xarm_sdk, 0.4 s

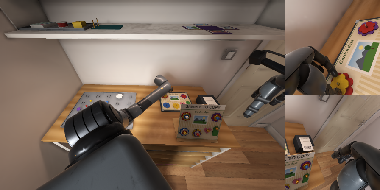R 505 13 389, 0 0 -100, 100 0 0, 96, tips 17 -13 122, 29 106 123, 6 107 125, -18 107 121. L 618 446 38, -1 -1 -100, -94 -33 1, 13, tips 17 -26 124, 25 -65 124, 6 -45 64, -14 -42 56. Base. Head 54 44. Camera 98 66 624, 42 58 -70, 81 -59 0
right.set_servo_cartesian([505.4, 13.0, 389.5, -180.0, 0.0, 90.0])
right.set_gripper_position(850)
right.move_thumb(16.8, -12.7, 121.9)
right.move_index(29.1, 106.0, 123.5)
right.move_middle(5.6, 107.0, 124.6)
right.move_ring(-18.0, 106.8, 121.1)
left.set_servo_cartesian([618.0, 445.6, 37.8, 179.5, -0.1, -70.4])
left.set_gripper_position(112)
left.move_thumb(16.5, -26.0, 123.5)
left.move_index(25.2, -65.4, 124.4)
left.move_middle(5.6, -44.9, 63.6)
left.move_ring(-13.5, -42.4, 56.3)
base.move(0.0, 0.0, 0.0)
head.move(53.9, 44.4)

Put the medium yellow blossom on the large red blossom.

right.set_servo_cartesian([505.3, 13.0, 389.6, -180.0, 0.0, 90.0])
left.set_servo_cartesian([617.5, 444.9, 33.6, 179.5, -0.1, -70.4])
left.set_gripper_position(0)
left.move_thumb(17.6, -33.3, 121.5)
left.move_index(25.3, -58.4, 122.4)
left.move_middle(5.6, -45.0, 63.6)
left.move_ring(-13.4, -42.4, 56.2)
base.move(0.0, 0.1, 0.0)
